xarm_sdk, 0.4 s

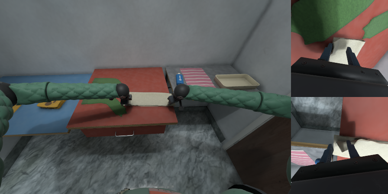R 697 -247 180, 42 -2 -91, -28 95 -15, 45. L 722 102 181, 42 -3 -91, 90 -6 42, 45. Base. Head -3 45. Camera 145 -6 810, 70 -4 -71, -5 -100 0
right.set_servo_cartesian([697.3, -246.9, 180.1, -170.4, 22.9, -160.0])
right.set_gripper_position(344)
left.set_servo_cartesian([721.7, 101.8, 180.6, 155.0, -0.1, 86.1])
left.set_gripper_position(351)
base.move(0.0, 0.0, 0.0)
head.move(-3.1, 45.1)

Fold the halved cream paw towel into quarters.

right.set_servo_cartesian([681.6, -237.3, 225.5, -173.2, 17.0, -161.1])
left.set_servo_cartesian([710.6, 102.7, 225.5, 162.7, 0.1, 84.0])
base.move(0.1, -0.1, 0.0)
